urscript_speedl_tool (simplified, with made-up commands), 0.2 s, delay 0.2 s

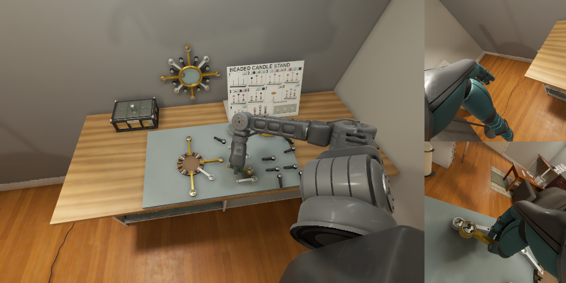R 116 747 400, 0 100 1, -21 1 -98, 6, tips 15 36 124, 24 56 126, 6 57 125, -10 41 57. L -404 373 -37, 0 100 0, 93 0 -38, 96, tips 15 12 123, 21 -106 124, 4 -106 125, -13 -107 122. Base. Head -68 54. Camera 815, 0 81 59, 100 0 0

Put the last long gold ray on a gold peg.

right: speedl(in_tool([-0.136, 0.061, -0.014, 0.01, 0.09, 1.32]), a=5)
right: rq_move(255)
right: set_thumb([0.000, 0.000, 0.000])
right: set_index([0.000, 0.000, 0.000])
right: set_middle([0.000, 0.000, 0.000])
right: set_ring([0.000, 0.000, 0.000])
left: speedl(in_tool([0.000, 0.000, 0.000, 0.00, 0.00, 0.00]), a=5)
left: rq_move(0)
left: set_thumb([0.000, 0.000, 0.000])
left: set_index([0.000, 0.000, 0.000])
left: set_middle([0.000, 0.000, 0.000])
left: set_ring([0.000, 0.000, 0.000])
set_base([0.000, 0.000, 0.00])
set_head([0.00, 0.00])
